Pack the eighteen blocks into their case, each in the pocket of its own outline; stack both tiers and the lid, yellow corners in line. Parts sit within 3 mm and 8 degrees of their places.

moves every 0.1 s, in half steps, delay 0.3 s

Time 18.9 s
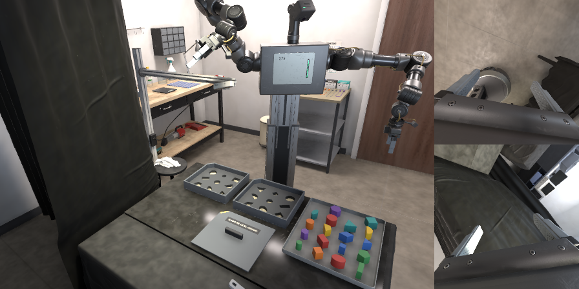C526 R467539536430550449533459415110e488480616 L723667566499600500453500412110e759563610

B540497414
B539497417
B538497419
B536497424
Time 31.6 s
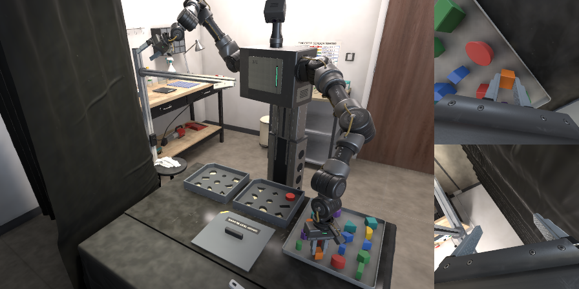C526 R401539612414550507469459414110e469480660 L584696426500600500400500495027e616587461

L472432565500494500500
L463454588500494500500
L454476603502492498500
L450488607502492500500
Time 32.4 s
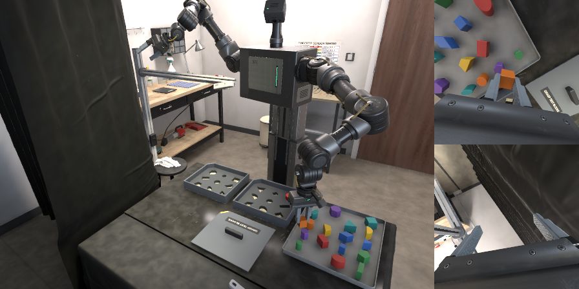C526 R401539612414550507469459414110e469480660 L573678450500600499401500488027e624577458

L457516595500492500500
L467536574
L480548546502498500500
L492546521
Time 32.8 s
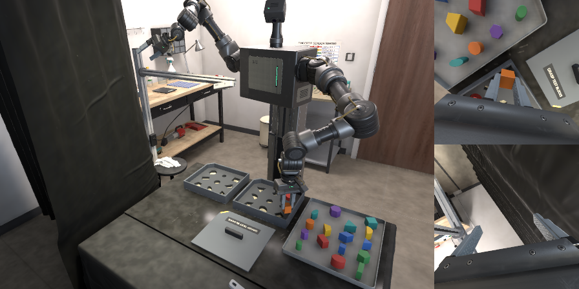C526 R402539612414550507469459414110e469480660 L563679471500600499401500483027e617580458

L498534504
L500524500
L500514502
L500506500
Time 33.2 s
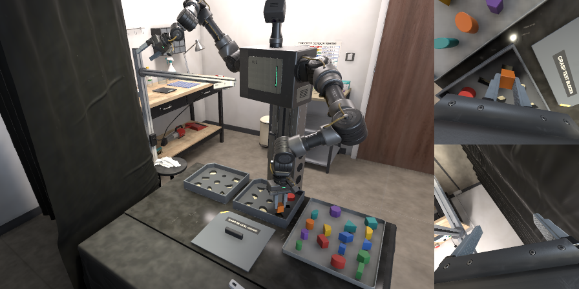C526 R401539612414550507469459414110e469480660 L560687479500600500402500482027e609587460

hold
hold
hold
L500506498500498500500
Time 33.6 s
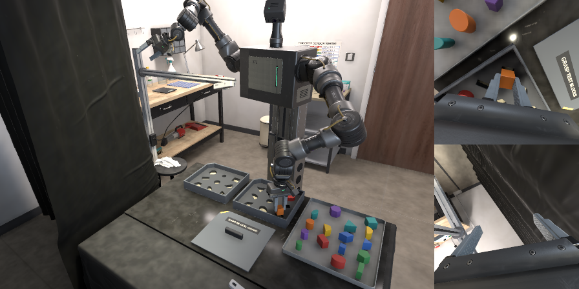C526 R401539612414550507469459414110e469480660 L560690479500600500402500482027e609589461

L498514498
L498518500500498500500
L500520500
L500520500
L500520500
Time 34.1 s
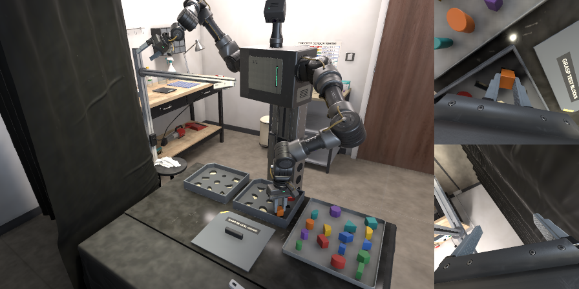C526 R402539612414550507469459414110e469480660 L559692479500600500402500481027e609590461

L500514500
hold
hold
L500500500500500500510
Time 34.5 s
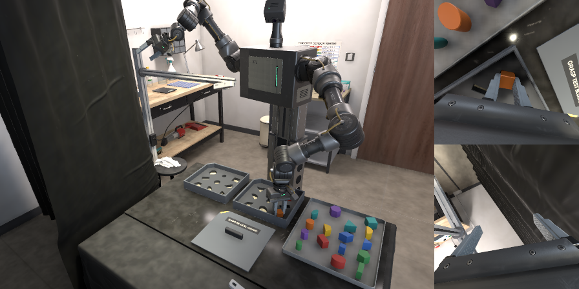C526 R401539612414550507469459414110e469480660 L559696479500600500402500480027e608592462

hold
hold
hold
L500496500
L500472500
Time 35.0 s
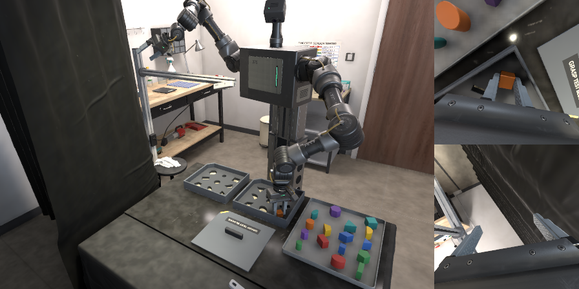C526 R401539612414550507469459414110e469480660 L559696479500600500402500480037e608593463

L502446496500496500500
L517430472500484500500
L535434446500472500500
L551458423500466500500e559454488
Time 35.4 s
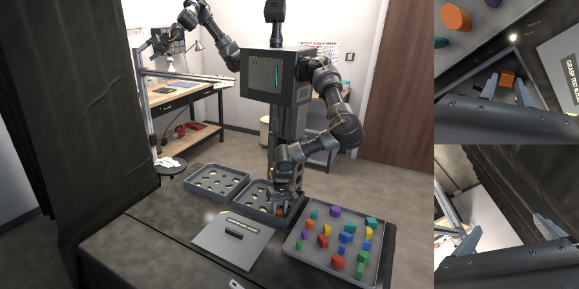C526 R401539612414550507469459414110e469480660 L559693479500600500402500480037e609592462

L557482410500464500500
L561498402500462500500
L561500402500462500507
L561500403500462500500
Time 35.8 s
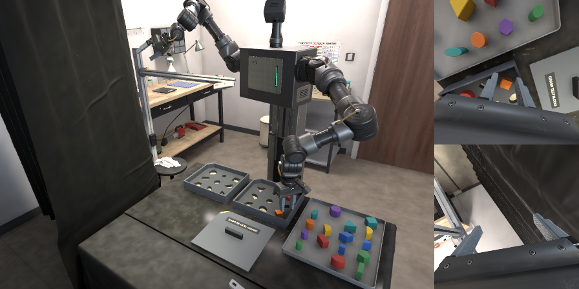C526 R401539612414550507469459414110e469480660 L566682468500600500407500462037e617583459

L561498403500462500500
L561500403500464500500
L561502402500464500500
L561506402500464500500
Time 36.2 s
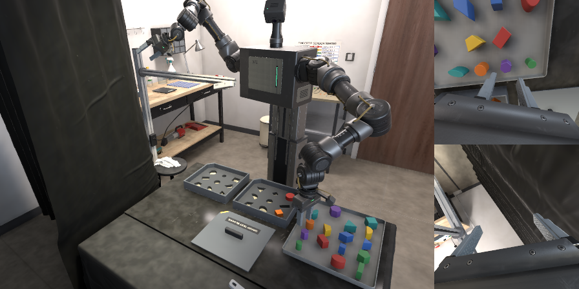C526 R401539612414550507469459414110e469480660 L578682448500600500420500439044e628579460

L559508404498464498500
L552514416498466498500
L543518431498472500500
L530522455500484500500
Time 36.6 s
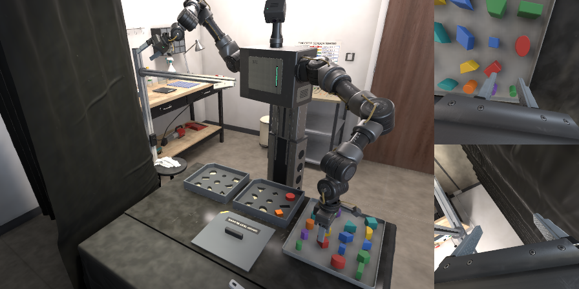C526 R402539612414550507469459414110e469480660 L590682429499600501438500421044e630579460

L516524474
L503522492
L502518498
hold
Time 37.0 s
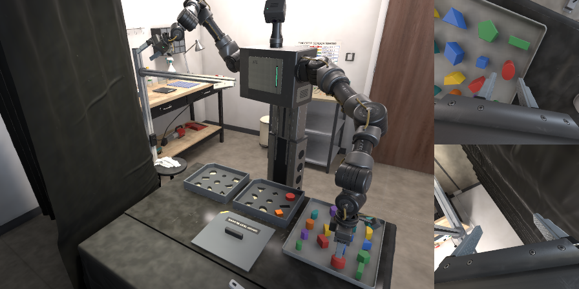C526 R402539612414550507469459414110e469480660 L598686416500600501451500413044e625582460

L500504500
hold
hold
hold
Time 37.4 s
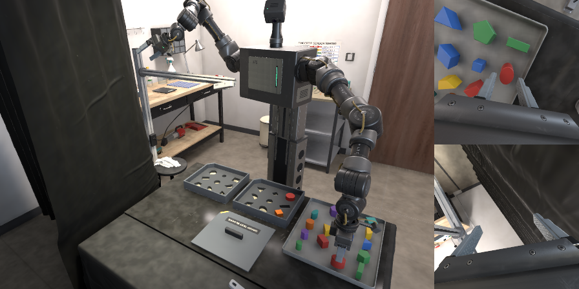C526 R401539612414550507469459414110e469480660 L598689416500600500451500413044e622585460

L498516500
L498534500
L498538502
L500526500
L500512500
hold
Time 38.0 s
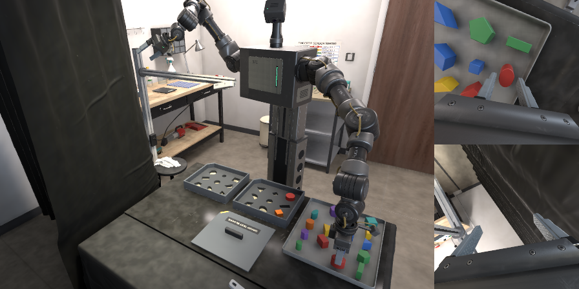C526 R402539612414550507469459414110e469480660 L598693416500600500451500413044e620587461

hold
L500498500500500500460
L500500500500500500460
L500500500500500500460
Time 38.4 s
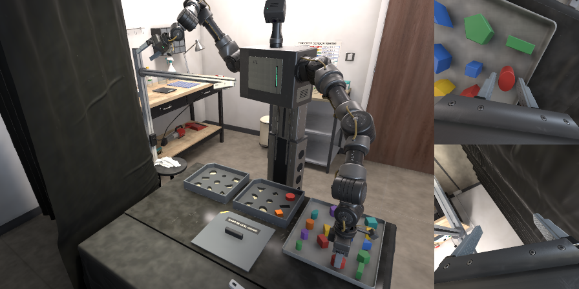C526 R401539612414550507469459414110e469480660 L598696416500600500451500413044e618590462

hold
L500500500500500500469
hold
L500494500
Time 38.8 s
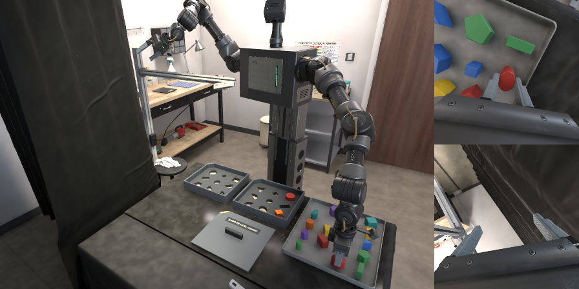C526 R401539612414550507469459414110e469480660 L598696416500600500451500413031e618590462

L500470500
L498442502e539450488
L484424520500510500500
L468424545500520500500
L451442569500526500500
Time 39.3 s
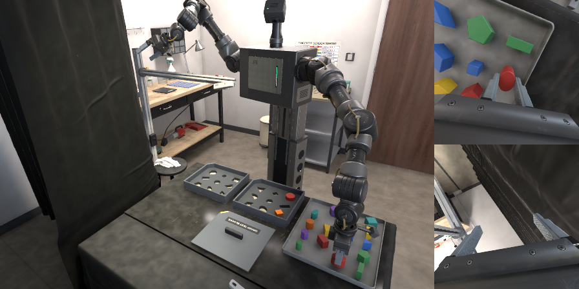C526 R401539612414550507469459414110e469480660 L598693416500600500451500413030e619589461

L440464584500528500500
L431484593502530500500
L429492592502532500500
L429498594502532500500
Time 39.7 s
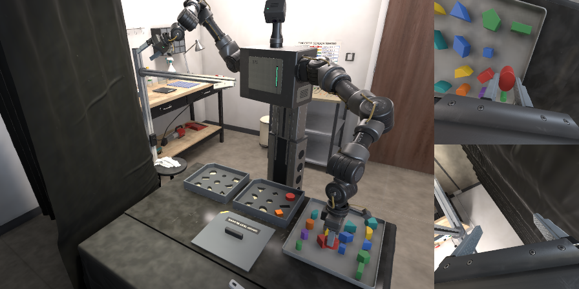C526 R402539612414550507469459414110e469480660 L591680425500600499440500420030e629578460

L431498595500532500500e467506495
L431498595500530500500e457506494
L429498596502530502500
L431502593502530500500
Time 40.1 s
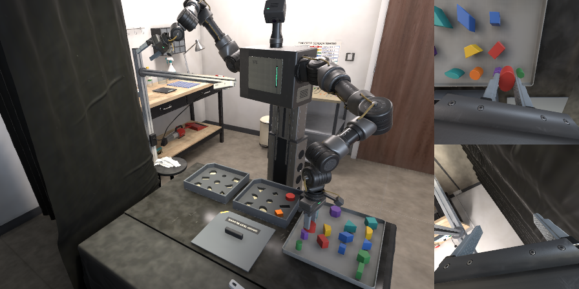C526 R401539612414550507469459414110e469480660 L578678444500600500424500434030e628578459

L433500593502530500500
L431500593500530500500
L431500593500530500500
L431504595500530500500
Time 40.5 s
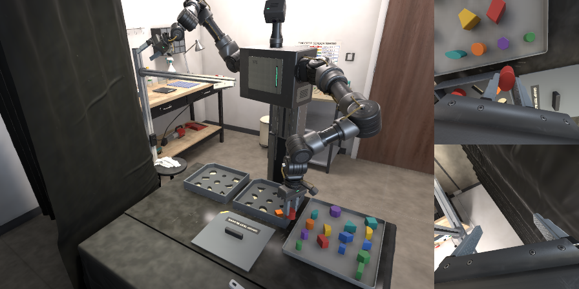C526 R401539612414550507469459414110e469480660 L564678462500600500412500452030e619580459

L435510591500530500500e411522515
L449528571500524500500e425524517
L463544550502518500500e446530519
L482548526
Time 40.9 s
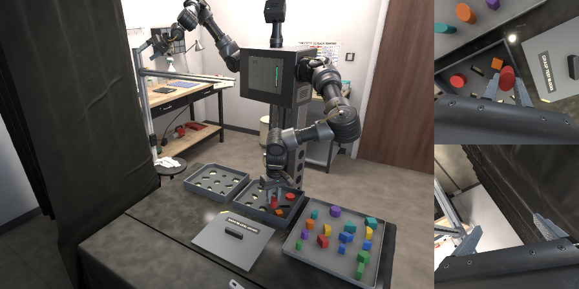C526 R401539612414550507469459414110e469480660 L550678481500600500404500471030e604585460

L493540509
L500526500
L502518500
L500508500
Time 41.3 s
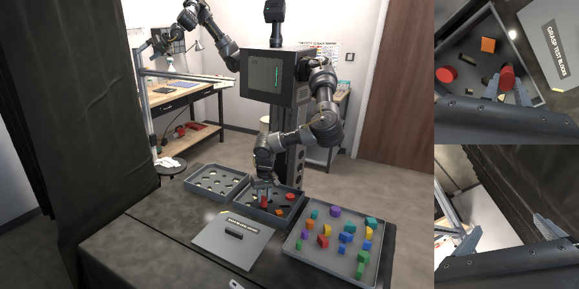C526 R401540612414550507469459414110e469480660 L544686490501600500402501481030e592590464

hold
hold
hold
hold
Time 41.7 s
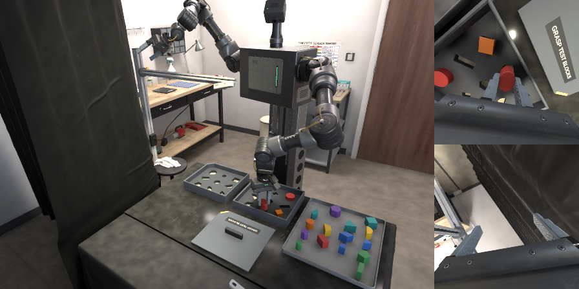C526 R401539612414550507469459414110e469480660 L544690490500600500402500481030e592593465

L500506500
L498512500498502500500
L498518500
L500520500
L502522500
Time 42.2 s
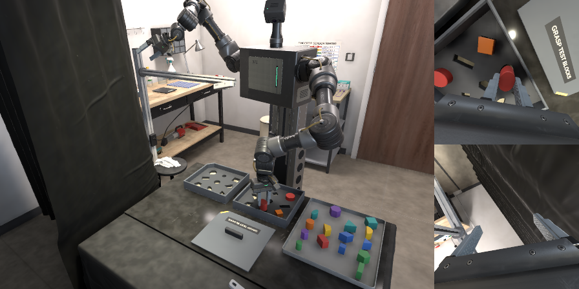C526 R401539612414550507469459414110e469480660 L544690490500600500402500481030e592593465

L500522500
L500514500
hold
hold
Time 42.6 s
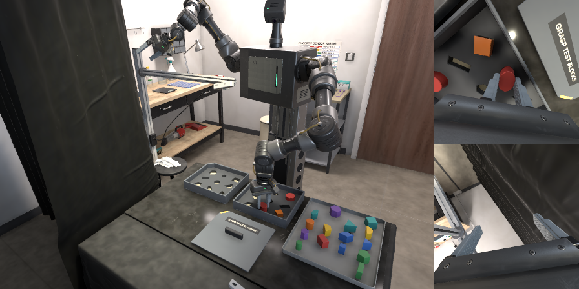C526 R401539612414550507469459414110e469480660 L544695490500600500402500482030e591595466

L500500500500500500511
hold
hold
hold
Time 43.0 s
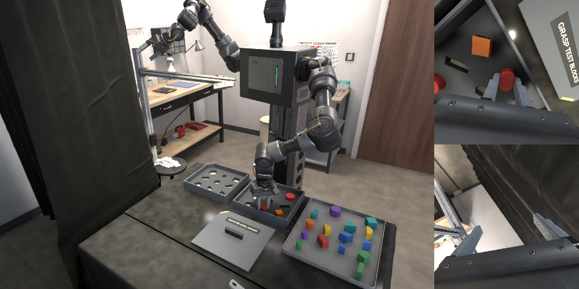C526 R401539612414550507469459414110e469480660 L544696490500600500402500482030e591596466

L500484500
L500454500
L519432492500506500500
L552430479500512500500
L585450465500518500500
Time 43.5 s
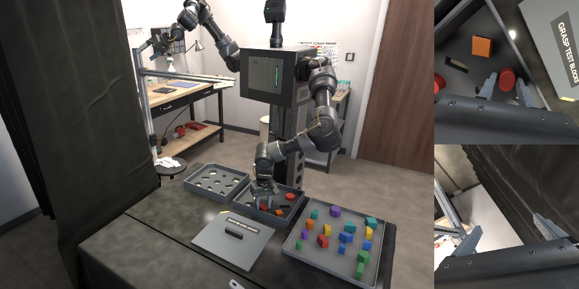C526 R401539612414550507469459414110e469480660 L544695490500600500402500482041e591596466

L604474455500520500500
L614494452502520500500
L616500452502520500500
L616502452500520500493e617464502
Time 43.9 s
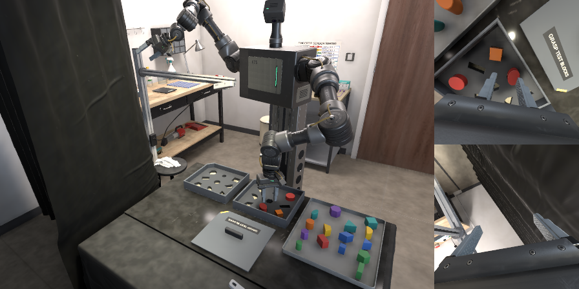C526 R401540612414550507469459414110e469480660 L552682486500600499401499489041e601588461

L614500452500520500500
L612500453500520500500
L614498452500520500500
L614500452500520500500
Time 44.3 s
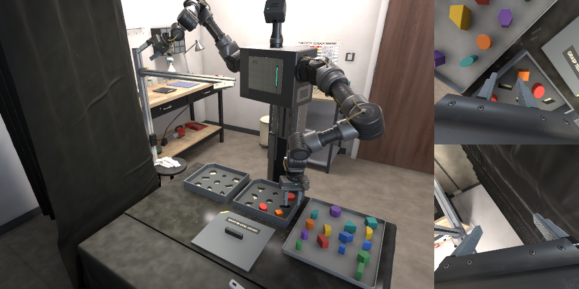C526 R402539612414550507469459414110e469480660 L575682477500600500400500503041e625582460

L614500452500520500500
L612500453500520500500
L614500452500520500500
L612502453498520500500
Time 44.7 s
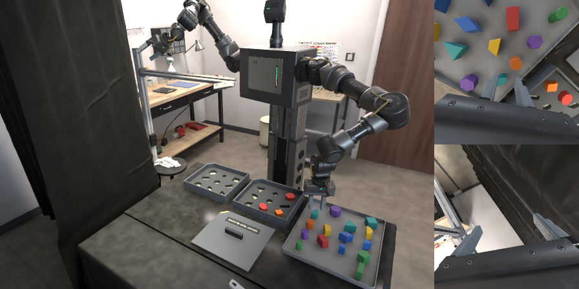C526 R401539612414550507469459414110e469480661 L597682467500600500401500517034e646574464

L614504452498520500500
L606508455500518500500
L596514458500518500500
L575520468500514500500
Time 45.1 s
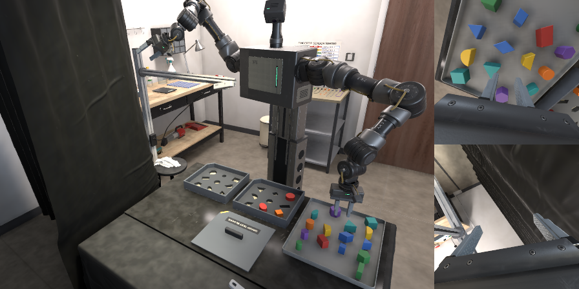C526 R401539612414550507469459414110e469480660 L620682458500600500405500530034e661568470

L546526479
L521526492
L508522497
L500514500
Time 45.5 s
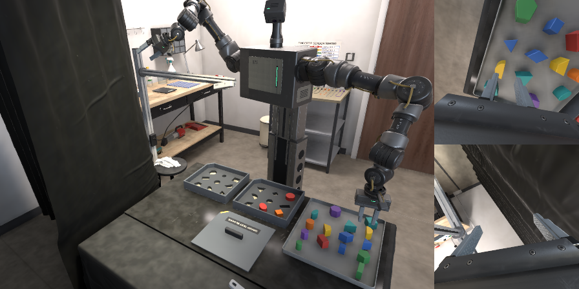C526 R402539612414550507469459414110e469480660 L639685449500600500409499541034e667565474

L500506500
hold
hold
hold
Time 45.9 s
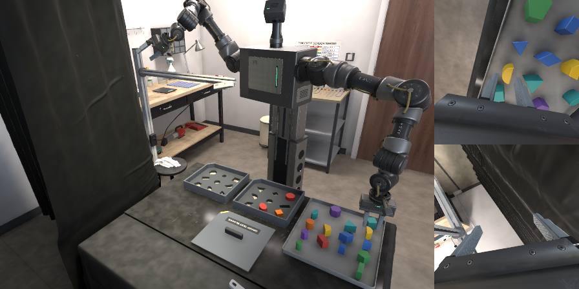C526 R401539612414550507469459414110e469480660 L642689448500600500409499542034e665567473

L498518500
L498534500500502500500
L498538500
L500526498
